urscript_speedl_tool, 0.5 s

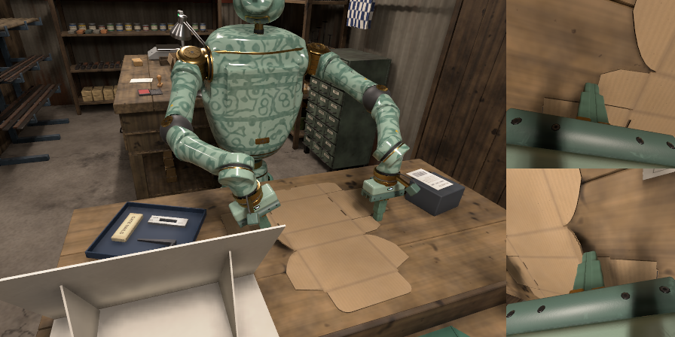R 48 532 637, 37 92 13, -87 40 -30, 0. L 383 570 756, 3 100 -5, -95 1 -32, 0. Base. Camera 583, 1 48 88, 100 -2 0

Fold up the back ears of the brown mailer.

speedl(in_tool([-0.001, -0.117, 0.078, 0.18, 0.00, 0.00]), a=5) # right
rq_move(255) # right
speedl(in_tool([0.000, 0.000, 0.000, 0.00, 0.00, 0.00]), a=5) # left
rq_move(255) # left
set_base([0.000, 0.000, 0.000])
